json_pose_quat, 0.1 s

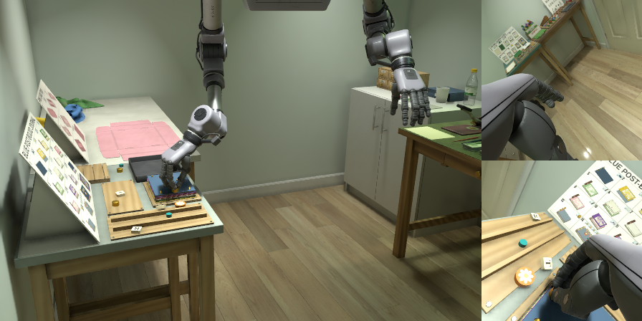R 166 -348 49, 5 -8 -100, 53 -85 9, 3, tips 16 40 122, 21 55 124, 5 60 125, -12 42 58, -27 39 52. L 217 313 265, 0 0 -100, -100 0 0, 96, tips 15 12 123, 26 -105 124, 5 -106 125, -16 -106 122, -40 -102 103. Base. Camera 1489 -252 595, -94 7 -33, 8 100 0
{"right": {"position": [0.166, -0.348, 0.049], "rotation": [0.045, 0.960, 0.274, 0.013], "gripper": 0.003, "thumb": [0.016, 0.040, 0.122], "index": [0.021, 0.055, 0.124], "middle": [0.005, 0.060, 0.125], "ring": [-0.012, 0.042, 0.058], "little": [-0.027, 0.039, 0.052]}, "left": {"position": [0.217, 0.313, 0.265], "rotation": [0.000, 0.707, -0.707, 0.000], "gripper": 0.096, "thumb": [0.015, 0.012, 0.123], "index": [0.026, -0.105, 0.124], "middle": [0.005, -0.106, 0.125], "ring": [-0.016, -0.106, 0.122], "little": [-0.040, -0.102, 0.103]}, "base": [0.000, 0.000, 0.000]}

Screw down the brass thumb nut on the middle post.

{"right": {"position": [0.164, -0.349, 0.040], "rotation": [0.046, 0.972, 0.232, 0.011], "gripper": 0.000, "thumb": [0.023, 0.081, 0.095], "index": [0.019, 0.035, 0.113], "middle": [0.005, 0.037, 0.112], "ring": [-0.012, 0.043, 0.057], "little": [-0.027, 0.040, 0.052]}, "left": {"position": [0.217, 0.314, 0.266]}}
